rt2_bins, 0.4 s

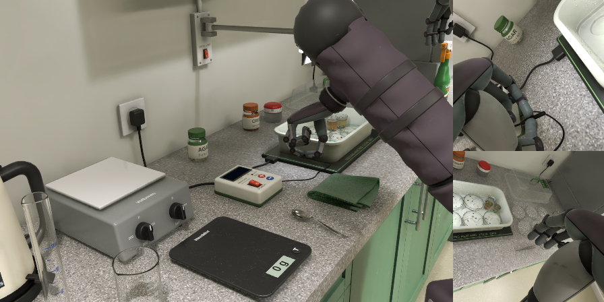R 564 -9 319, 0 0 -100, 100 0 0, 114, tips 15 -24 137, 21 109 141, 4 109 141, -13 110 136, -28 111 118. L 586 310 62, -11 13 -99, -62 -78 -3, 0, tips 17 -32 121, 17 -50 123, 7 -37 66, -9 -35 58, -23 -35 52. Camera -390 622 499, 92 -12 -37, -14 -99 -4

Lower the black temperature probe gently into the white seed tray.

0 128 128 128 128 128 128 0 128 128 128 128 128 128 128 128 128 128 128 128 128 128 128 185 101 132 145 145 93 255 128 127 128 128 128 128 128 128 128 128 127 127 128 127 127
